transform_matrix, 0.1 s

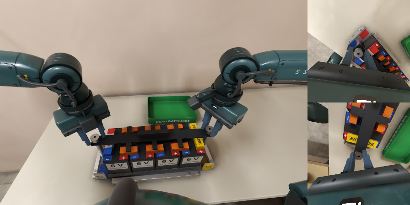R 337 -229 143, -1 0 -100, 92 39 -1, 23. L 368 114 144, 0 0 -100, 46 -89 0, 33. Base. Head -10 42. Camera 111 -15 486, 73 -13 -67, -17 -98 0
right matrix: -0.393 0.919 -0.013 0.337 0.919 0.393 0.001 -0.229 0.006 -0.012 -1.000 0.143; gripper: 0.023
left matrix: 0.889 0.459 -0.001 0.368 0.459 -0.889 0.003 0.114 0.000 -0.003 -1.000 0.144; gripper: 0.033
base: 0.000 0.000 0.000
head: -0.175 0.733

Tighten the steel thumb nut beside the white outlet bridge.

right matrix: -0.129 0.992 -0.012 0.338 0.992 0.129 0.004 -0.228 0.006 -0.012 -1.000 0.143; gripper: 0.000
left matrix: 0.896 0.443 -0.001 0.368 0.443 -0.896 0.003 0.114 0.000 -0.003 -1.000 0.143; gripper: 0.000
